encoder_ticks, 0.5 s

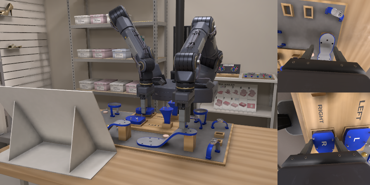R joints -10 48 14 115 -52 38 -23, 382 -59 840, 0 0 -100, 100 1 0, 72. L joints -9 64 -20 51 -2 67 91, 649 202 888, 0 0 -100, 100 0 0, 67. Torso joints 530. Base. Camera 1524 409 1199, -89 -40 -22, -40 91 -2
1933,2591,2212,3355,1453,2484,1791,72,1942,2776,1818,2627,2023,2805,3083,67,530,0,0,2048

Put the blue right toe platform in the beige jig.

1929,2613,2195,3352,1435,2463,1804,70,1943,2777,1818,2625,2023,2806,3083,67,530,0,0,2048
